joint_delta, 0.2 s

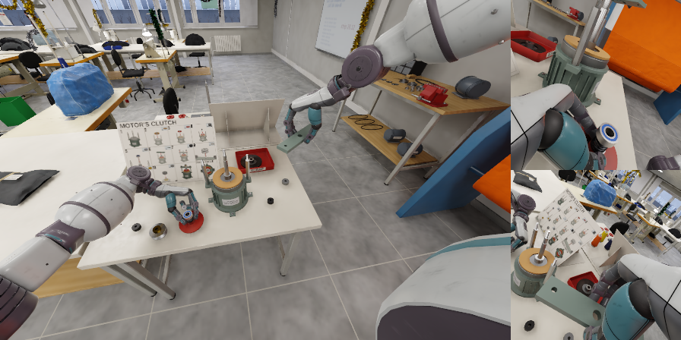R joints 21 138 -16 125 128 -11 -4, 593 -414 316, 1 0 -100, 95 30 1, 36, tips 21 29 153, 34 86 154, 9 86 154. L joints 88 23 -75 58 126 -91 -34, 661 14 31, -83 -6 -56, -11 99 5, 10, tips 19 -36 153, 24 -78 155, 9 -56 79. Torso joints 431. Camera 212 -39 630, 65 -35 -68, -47 -88 0

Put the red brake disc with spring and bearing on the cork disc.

R500501499501500501500485t501521495i499488497m499489497 L512509492519513504512490t504480494i503522492m500500500 T501
